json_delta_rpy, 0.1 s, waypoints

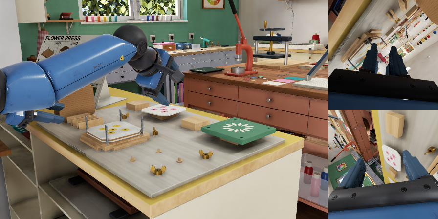R 641 -77 993, 75 33 -57, -58 -9 -81, 80. L 392 88 934, 92 -1 -39, 33 56 76, 27. Base. Camera 78 -758 1163, 60 76 -25, 78 -63 -2

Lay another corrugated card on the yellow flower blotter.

{"right": {"position": {"x": -0.1, "y": 0.0, "z": -0.1}, "rotation": {"roll": -0.2, "pitch": -0.3, "yaw": -0.1}}, "left": {"position": {"x": 1.2, "y": 11.7, "z": 4.2}, "rotation": {"roll": -3.5, "pitch": 1.7, "yaw": 2.8}}, "base": {"forward": 0.3, "left": 0.1, "turn_left": 0.0}}
